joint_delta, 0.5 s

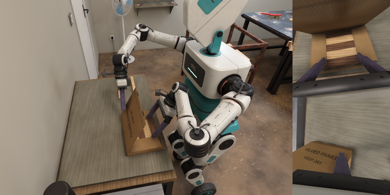R joints 107 27 -106 88 -65 62 -121, 514 -29 971, 7 37 -93, -6 -92 -38, 0. L joints 84 32 -92 139 -129 97 -80, 389 87 914, 52 -4 -85, -8 -100 -1, 127. Torso joints 342. Base. Camera 587 729 1666, -20 -74 -64, -96 27 -1

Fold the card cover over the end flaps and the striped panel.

R502408488428511560527500 L489515491494494474484501 T499 B500500500
